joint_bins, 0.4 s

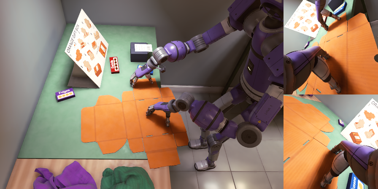R joints 47 21 -31 86 16 -70 27, 560 -150 818, -6 -1 -100, 100 4 -6, 96, tips 15 -12 123, 21 107 124, 4 108 125, -13 107 122. L joints 47 32 -46 99 31 -60 -10, 503 108 818, 16 21 -96, -65 76 6, 96, tips 15 12 123, 19 -105 124, 4 -106 125, -13 -107 122. Torso joints 478. Base. Camera 729 719 1773, -13 -63 -77, -99 12 6

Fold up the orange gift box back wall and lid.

114 132 131 151 118 115 144 255 128 128 128 128 128 128 128 128 128 128 128 128 126 135 126 136 136 129 120 255 128 128 128 129 127 128 128 128 128 128 128 128 128 128 128 128
